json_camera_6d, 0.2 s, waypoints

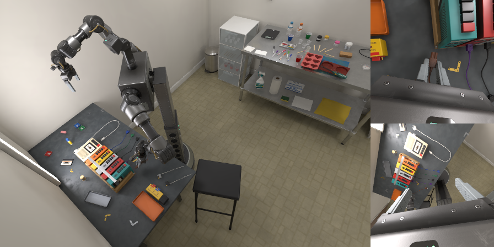R -747 -267 1398, 10 62 78, -8 -78 63, 110. L -362 323 1593, -25 75 61, -55 -63 55, 18. Base. Camera 1511, -10 -62 -78
{"right": {"position": [-0.747, -0.267, 1.398], "rotation": [-0.992, 0.125, 0.023, -0.083, -0.776, 0.625], "gripper": 0.110}, "left": {"position": [-0.362, 0.323, 1.593], "rotation": [-0.793, 0.197, -0.576, -0.553, -0.629, 0.546], "gripper": 0.018}, "base": [0.000, 0.000, 0.000]}

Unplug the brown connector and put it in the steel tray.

{"right": {"position": [-0.748, -0.266, 1.398], "rotation": [-0.992, 0.125, 0.024, -0.083, -0.776, 0.625], "gripper": 0.110}, "left": {"position": [-0.349, 0.324, 1.583], "rotation": [-0.890, 0.158, -0.427, -0.409, -0.690, 0.597], "gripper": 0.000}, "base": [0.000, 0.000, 0.000]}
